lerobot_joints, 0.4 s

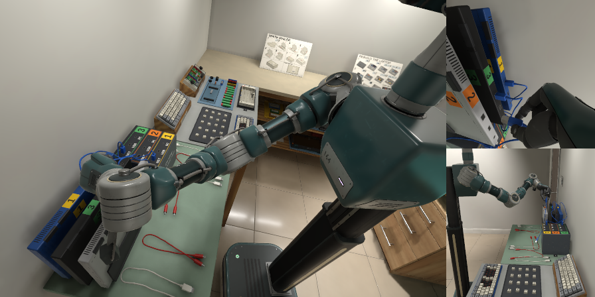R joints 55 -12 -45 68 -32 -115 16, 616 4 288, -11 -73 -67, 99 -16 1, 0, tips 15 36 124, 16 58 126, 6 45 62, -10 43 56, -22 42 51. Torso joints 793. Base. Camera 440 329 716, -14 -72 -68, -99 4 16
{"j1.pos": 55.1, "j2.pos": -12.4, "j3.pos": -45.4, "j4.pos": 68.0, "j5.pos": -31.6, "j6.pos": -115.1, "j7.pos": 15.6, "grip.pos": 0, "thumb_x.pos": 15.2, "thumb_y.pos": 36.4, "thumb_z.pos": 124.3, "index_x.pos": 16.0, "index_y.pos": 57.6, "index_z.pos": 126.0, "middle_x.pos": 6.5, "middle_y.pos": 44.8, "middle_z.pos": 62.4, "ring_x.pos": -10.0, "ring_y.pos": 43.4, "ring_z.pos": 56.0, "little_x.pos": -21.9, "little_y.pos": 41.7, "little_z.pos": 50.7, "t1.pos": 792.7, "forward.pos": 0.0, "left.pos": 0.0, "turn_left.pos": 0.0}

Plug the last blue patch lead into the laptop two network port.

{"j1.pos": 55.0, "j2.pos": -12.2, "j3.pos": -45.4, "j4.pos": 68.3, "j5.pos": -31.6, "j6.pos": -115.2, "j7.pos": 15.5, "grip.pos": 0, "thumb_x.pos": 16.2, "thumb_y.pos": 45.2, "thumb_z.pos": 122.0, "index_x.pos": 17.7, "index_y.pos": 47.6, "index_z.pos": 122.9, "middle_x.pos": 6.5, "middle_y.pos": 44.9, "middle_z.pos": 62.4, "ring_x.pos": -9.8, "ring_y.pos": 43.7, "ring_z.pos": 55.6, "little_x.pos": -21.6, "little_y.pos": 41.7, "little_z.pos": 50.6, "t1.pos": 792.7, "forward.pos": 0.0, "left.pos": -0.1, "turn_left.pos": 0.0}
